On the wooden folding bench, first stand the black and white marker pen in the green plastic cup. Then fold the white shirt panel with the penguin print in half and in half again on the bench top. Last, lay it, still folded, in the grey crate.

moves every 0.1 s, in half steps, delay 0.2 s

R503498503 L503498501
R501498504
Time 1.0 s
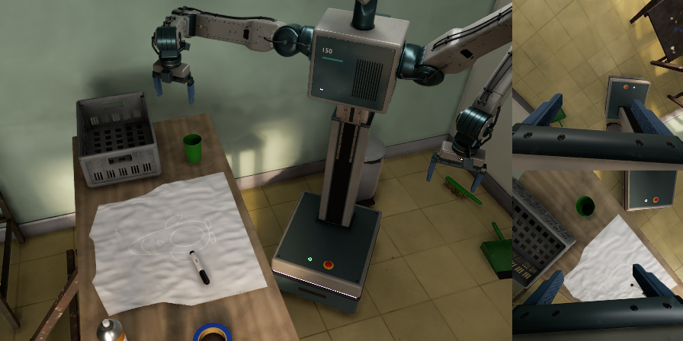C543 R433727585500600500593500464110e434699671 L641737494500600500407500536110e688623544

R498502501498498501500
R494506494496498501500e498516494
R487514487494496502500e496532489
R483522480492494501500e496550480
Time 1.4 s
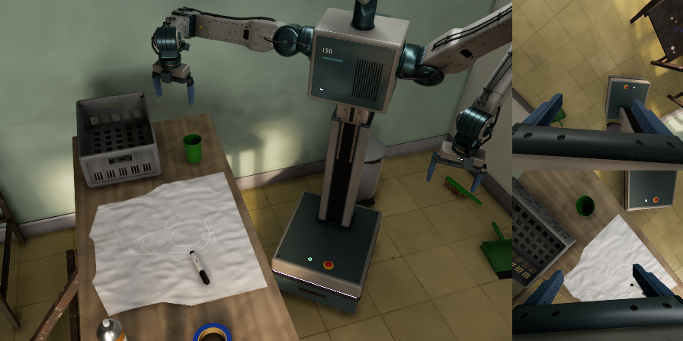C543 R433727585500600500593500464110e434700671 L641737494500600500407500536110e688623544

R477530474490490501500
R472538465488488502500
R470544460489488504500
R471552451487486504500
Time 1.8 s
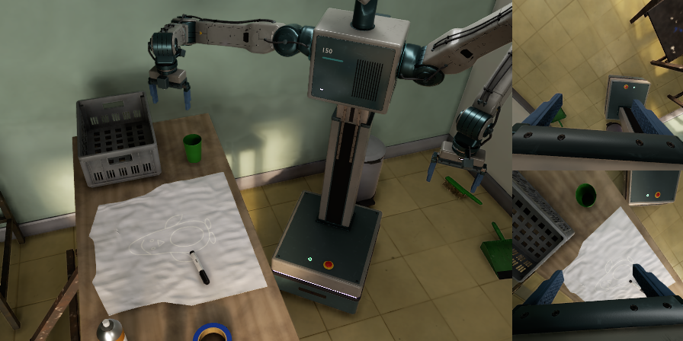C543 R429732581499600495595499468110e433706669 L641737494500600500407500536110e688623544

R473560444487486504500
R473566437487484504500
R480572433489484504500
R486576427491482505500
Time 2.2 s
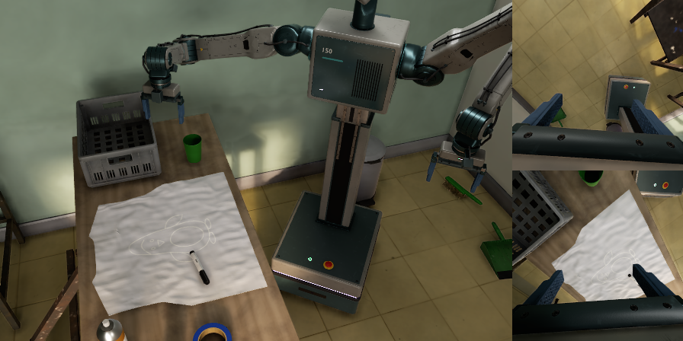C543 R424742571498599487597498477110e434723661 L641737494500600500407500536110e688623544

R495580422491482505500
R503582419493482504500
R512582416495482504500
R523582417497480505500
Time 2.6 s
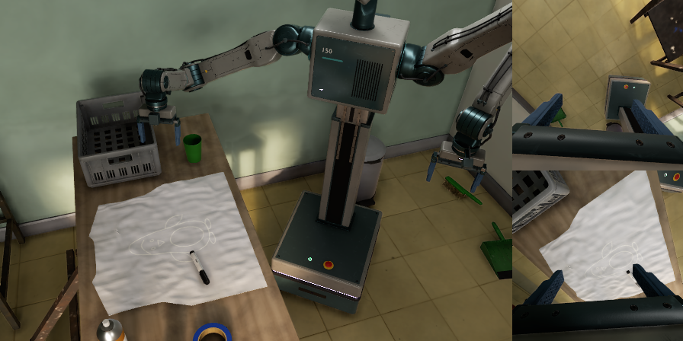C543 R421756558498598481599499488110e439743647 L641737494500600500407500536110e688623544

R533578415497480505500
R542574417499480504500
R549566418501480502500
R553560423503480501500
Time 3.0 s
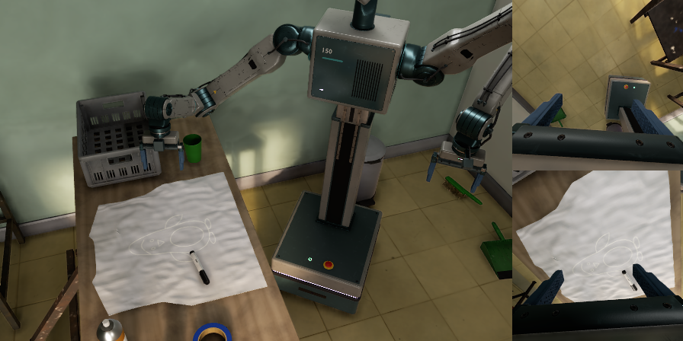C543 R425771542499598479600501500110e449760630 L641737494500600500407500536110e688623544

R554552429503480503500
R555544437503482503500
R553536444503484503500
R548530454503486501500
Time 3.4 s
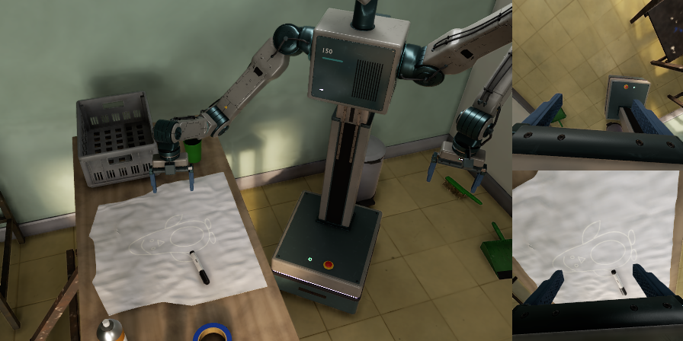C543 R433781530500598480599502511110e462771614 L641737494500600500407500536110e688623544

R542522463503488501500
R533514472500490500500
R522508482500494500500
R510504492500496500500
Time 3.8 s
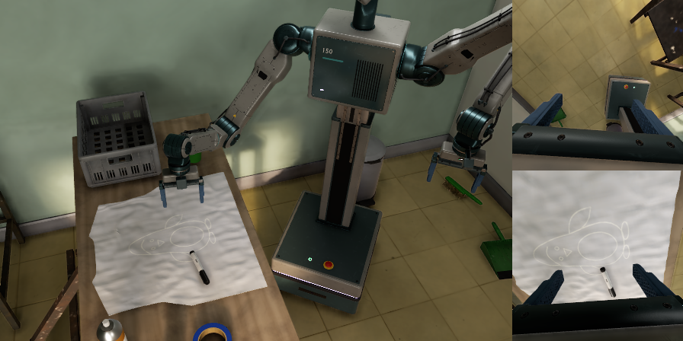C543 R442788520501598482598503521110e472776604 L641737494500600500407500536110e688623544

hold
hold
R501498502
hold
hold
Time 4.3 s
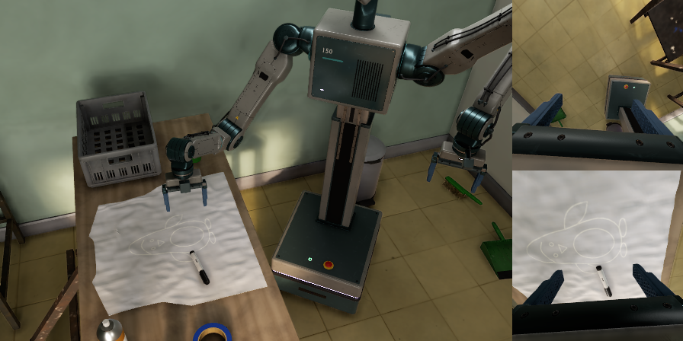C543 R444789518501598483597503523110e475777602 L641737494500600500407500536110e688623544

hold
hold
R501494504
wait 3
R500500500
R503512491503498501500
R507526477504494501492
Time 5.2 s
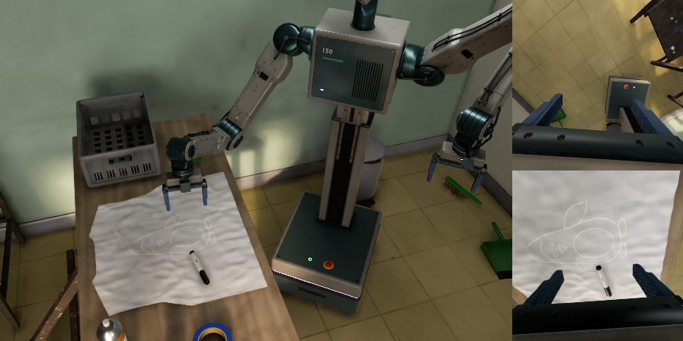C543 R445788519501598483597503523110e475777602 L641737494500600500407500536110e688623544

R512548454507488502500
R516564435511484503470
R520570422513482502500
R522568415513482502460
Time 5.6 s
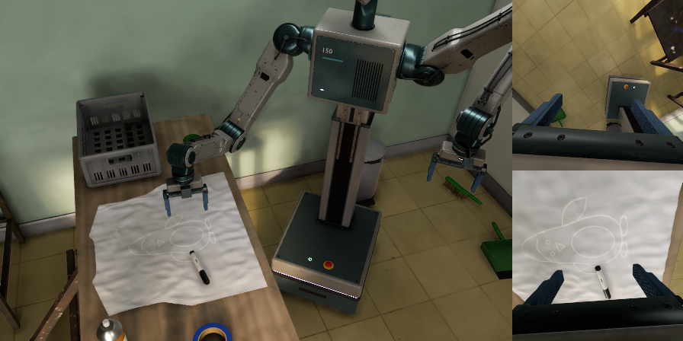C543 R445793515501599485596503526110e479777597 L641737494500600500407500536110e688623544

R523562417511482503473
R520560426510482505488
R514562447509484503500
R508564468508486504500
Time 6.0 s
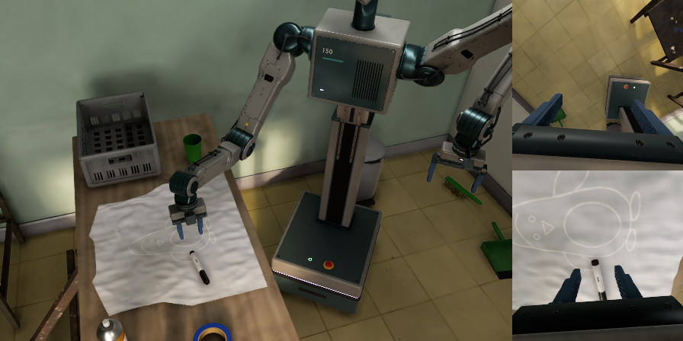C543 R449806500502600494593501537053e487773582 L641737494500600500407500536110e688623544

R504552486505490503500
R501534496503494501500
R498516501
hold
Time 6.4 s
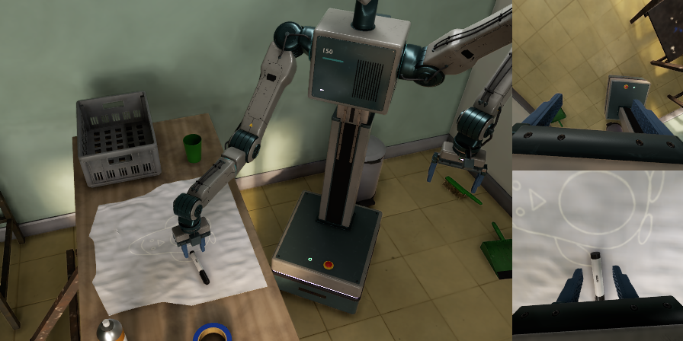C543 R451817492500600499589500545047e491768574 L641737494500600500407500536110e689623544

hold
hold
R501500504
R499504504
R498508507
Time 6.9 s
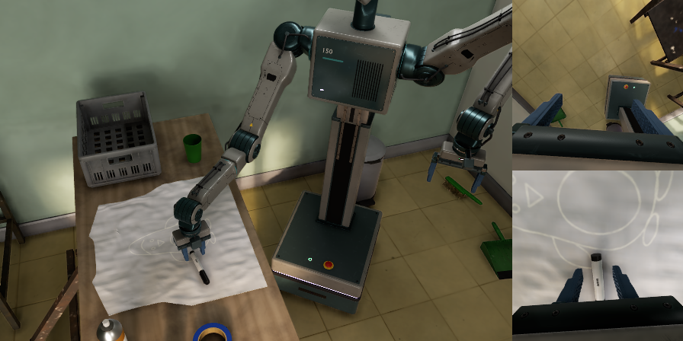C543 R451819492500600500589500546047e491767573 L641737494500600500407500536110e689623544

R496508508500502500500
R496510508
R497510505
R499510503
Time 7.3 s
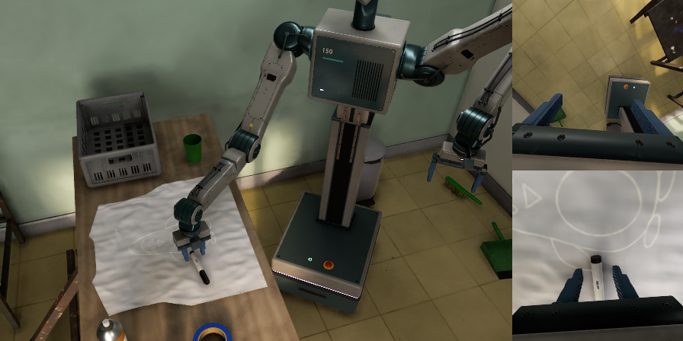C543 R451821493500600500589500546047e491768574 L641737494500600500407500536110e689623544

R501510502
R501510502
R501510502
R501510502
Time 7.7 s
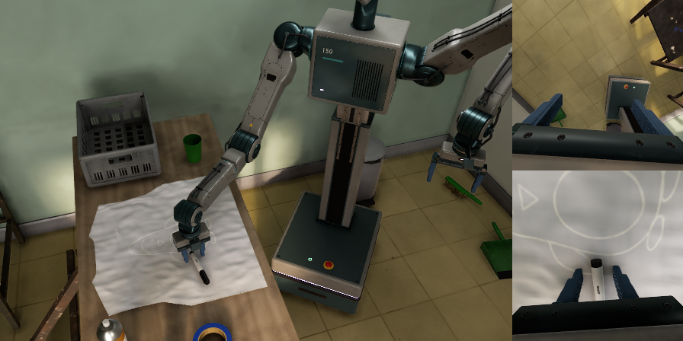C543 R450823493500600500589500545047e491768574 L641737494500600500407500536110e689623544

R501498502
R501498502500500500497
hold
hold
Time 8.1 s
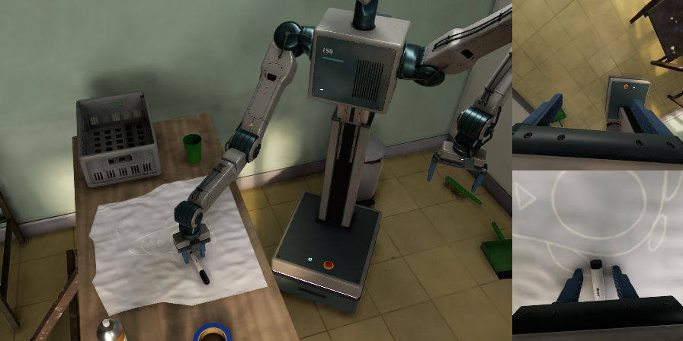C543 R450824493500600500589500545047e491768574 L641737494500600500407500536110e689623544

hold
hold
R501496502
R499496503500500500495
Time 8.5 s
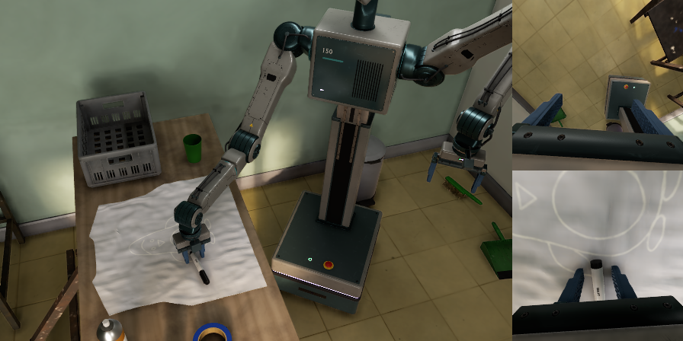C543 R450824493500600500589500545044e491768574 L641737494500600500407500536110e689623544

hold
R499496503500500500495
hold
R501496502500500500495
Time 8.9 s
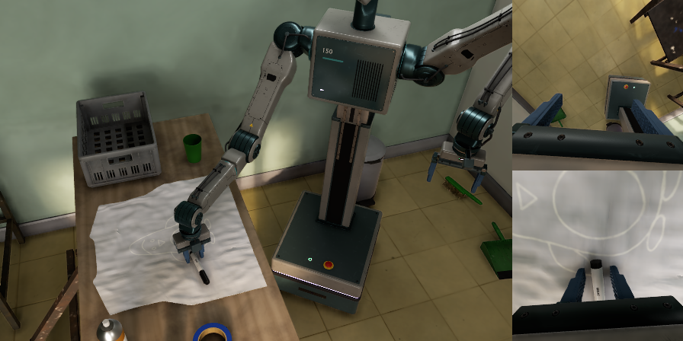C543 R450824493500600500589500545039e491768574 L641737494500600500407500536110e689623544

hold
R501498502500500500495
hold
R501498502500500500495
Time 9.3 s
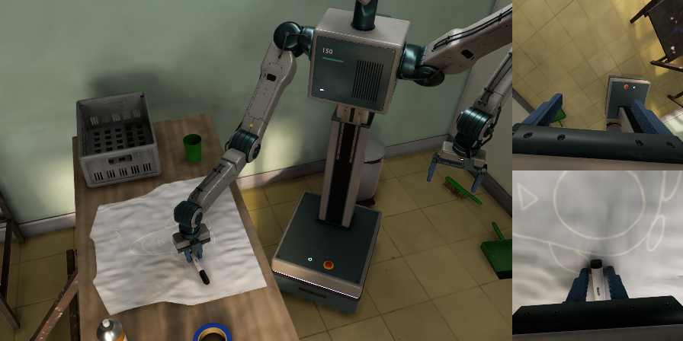C543 R450824493500600500589500545029e491768574 L641737494500600500407500536110e689623544

hold
R501496504500500500495
hold
R499498504500500500495
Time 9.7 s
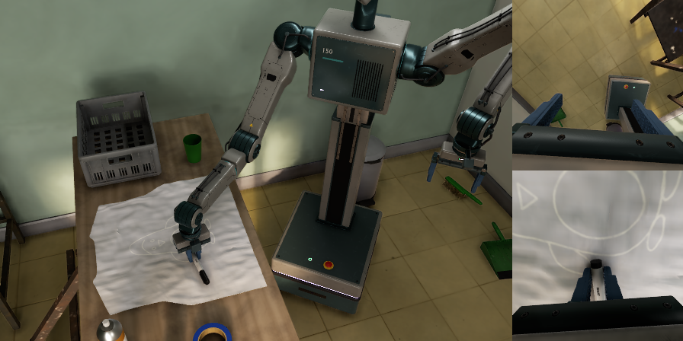C543 R450824493500600500589500545019e491768574 L641737494500600500407500536110e689623544

R499498503
hold
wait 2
R501478502
R501458502
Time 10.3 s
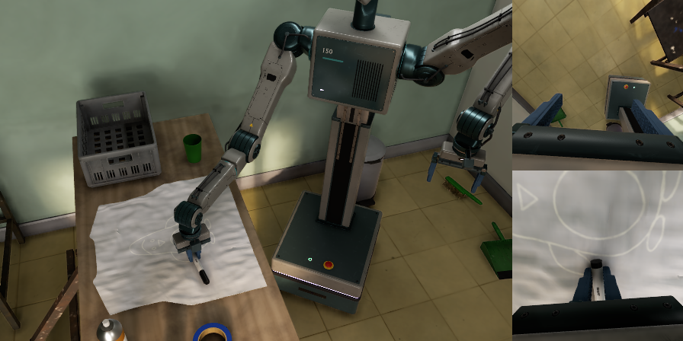C543 R450824493500600500589500545016e491768574 L641737494500600500407500536110e689623544

R501436502
R501428502
R501436502
R499452503
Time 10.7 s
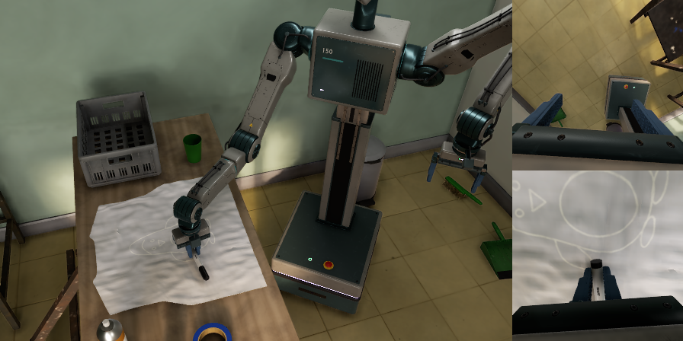C543 R450817493500600500589500545016e491768574 L641737494500600500407500536110e689623544

R499472504
hold
hold
hold
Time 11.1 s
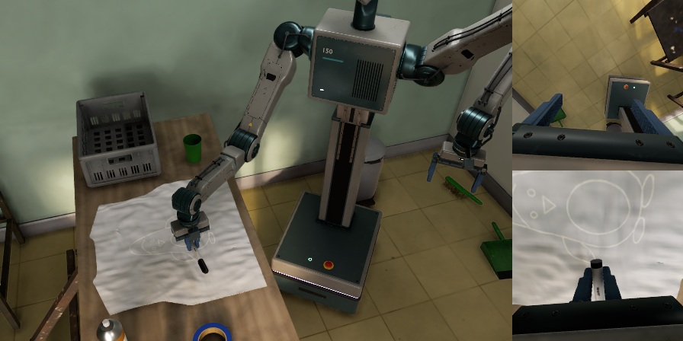C543 R450809493500600500589500545016e490767573 L641737494500600500407500536110e689623544

R498478501501496508500
R496456501503494516500
R496432508507488527500
R492420522509486535500
R489424544511484539500
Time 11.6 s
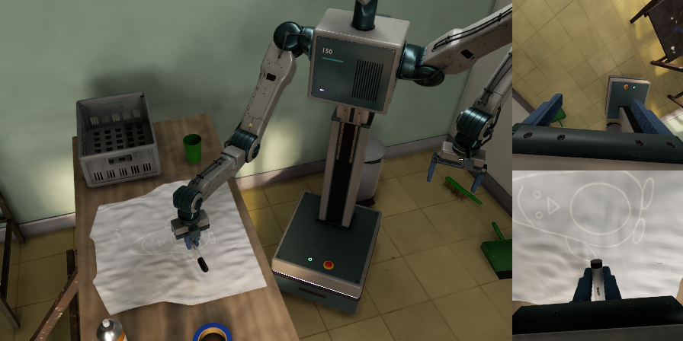C543 R450806493496600501588503547016e491767573 L641737494500600500407500536110e689623544

R484438565511484540500
R481456582511484540500
R478468594513486540500
R478474604515486539500
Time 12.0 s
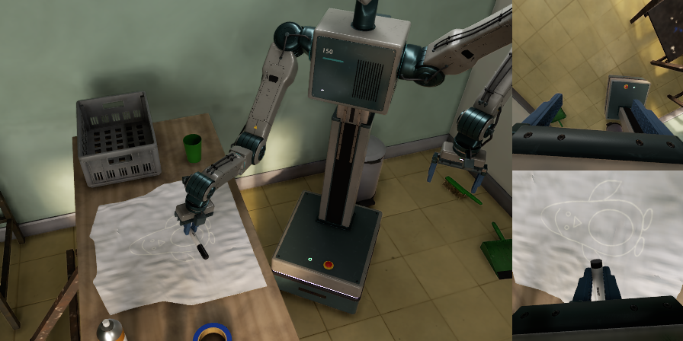C543 R448793499473596505581520555016e496771575 L641737494500600500407500536110e689623544

R477474609517488539500
R480472616521488539500
R479470621525490538500
R481466626528490535500
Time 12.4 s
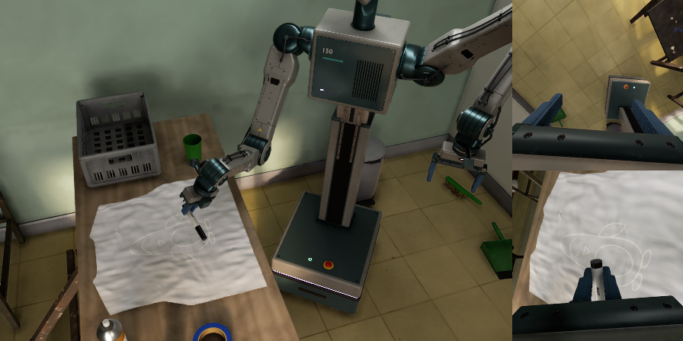C543 R445789513453588508570532563016e502782586 L641737494500600500407500536110e689623544

R482464630530490532500
R485462633531490530500
R487462633530492528500
R487460633532492527500
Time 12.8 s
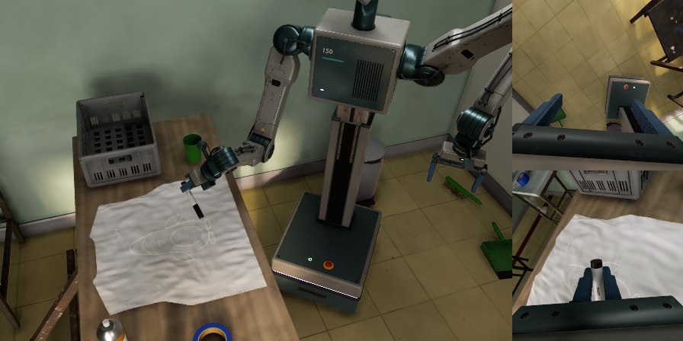C543 R441782537432571517556536574016e505791600 L641737494500600500407500536110e688623544

R489460632532492525500
R489460632532492525500
R491462632531492523500
R491464632531490523500
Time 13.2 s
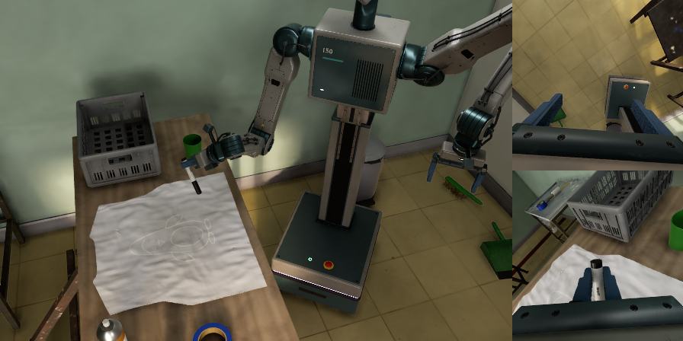C543 R439776561420555524546530583016e504796619 L641737494500600500407500536110e688623544

R491466632532490525500
R491468632530490528500
R493470631530490528500
R494474628530488528500
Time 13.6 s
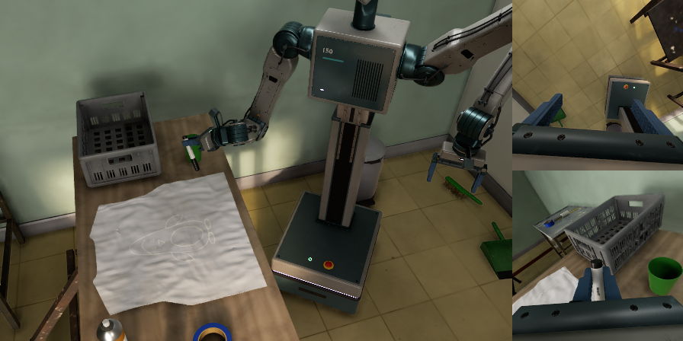C543 R437770581413540527538522590016e499796644 L641737494500600500407500536110e688623544

R492478623531488530500
R492484610528490528500
R496486594523490524500
R497490566516494518500
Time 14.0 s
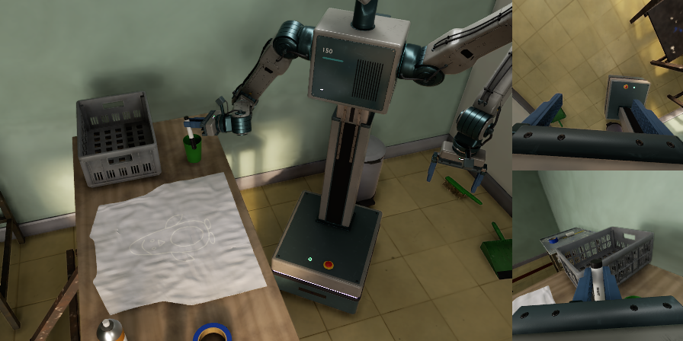C543 R436765604405519526528510595016e488783678 L641737494500600500407500536110e688623544

R499494540510496511500
R500496519
R501498508
hold
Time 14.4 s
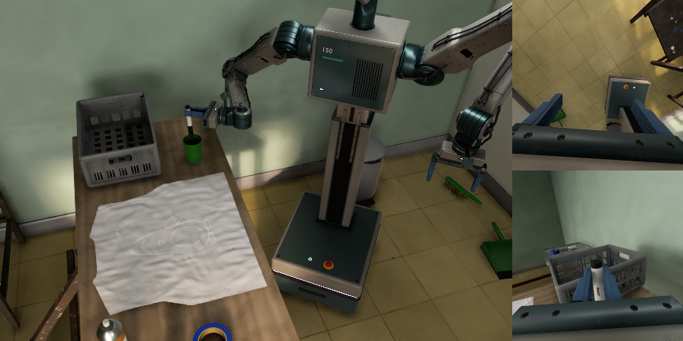C543 R435763620402501522522500598016e478765697 L641737495500600500407500536110e688623544

hold
hold
R501520504
R501542504502498499500
